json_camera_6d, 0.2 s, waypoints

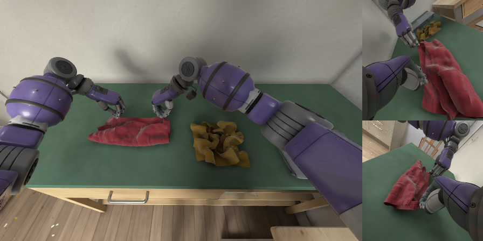R -68 -20 548, 0 66 75, -100 -5 5, 0, tips 14 46 121, 16 58 125, 4 50 122, -13 51 122. L -272 -22 570, -1 66 75, -99 10 -11, 0, tips 15 -56 118, 23 -49 123, 4 -54 124, -12 -51 122. Base. Head 0 49. Camera 604, 0 -66 -75
{"right": {"position": [-0.068, -0.020, 0.548], "rotation": [-0.071, 0.748, -0.660, -0.997, -0.051, 0.049], "gripper": 0.000, "thumb": [0.014, 0.046, 0.121], "index": [0.016, 0.058, 0.125], "middle": [0.004, 0.050, 0.122], "ring": [-0.013, 0.051, 0.122]}, "left": {"position": [-0.272, -0.022, 0.570], "rotation": [0.144, 0.745, -0.651, -0.989, 0.100, -0.105], "gripper": 0.000, "thumb": [0.015, -0.056, 0.118], "index": [0.023, -0.049, 0.123], "middle": [0.004, -0.054, 0.124], "ring": [-0.012, -0.051, 0.122]}, "base": [0.000, 0.000, 0.000], "head": [0.001, 0.851]}

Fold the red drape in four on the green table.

{"right": {"position": [-0.069, -0.026, 0.538], "rotation": [-0.089, 0.747, -0.659, -0.996, -0.064, 0.061], "gripper": 0.000, "thumb": [0.019, 0.067, 0.110], "index": [0.019, 0.038, 0.117], "middle": [0.004, 0.048, 0.121], "ring": [-0.013, 0.052, 0.122]}, "left": {"position": [-0.272, -0.026, 0.556], "rotation": [0.196, 0.732, -0.652, -0.981, 0.143, -0.134], "gripper": 0.000, "thumb": [0.018, -0.068, 0.110], "index": [0.020, -0.038, 0.117], "middle": [0.005, -0.048, 0.121], "ring": [-0.012, -0.051, 0.122]}, "base": [0.000, 0.000, 0.000], "head": [0.001, 0.851]}
